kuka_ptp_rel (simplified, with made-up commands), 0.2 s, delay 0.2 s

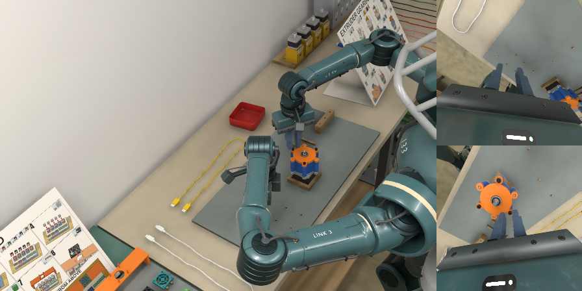R joints 100 10 -94 83 -79 89 103, 459 21 140, 0 0 -100, 49 87 0, 15. L joints 116 65 -108 121 -78 89 -90, 376 266 144, 0 0 -100, 57 -82 0, 29. Torso joints 379. Base. Camera -209 940 1193, 54 -50 -68, -74 -66 -10

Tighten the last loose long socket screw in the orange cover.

R: PTP_REL {A1 -0.42, A2 0.76, A3 1.15, A4 1.54, A5 -0.56, A6 0.89, A7 -17.01}
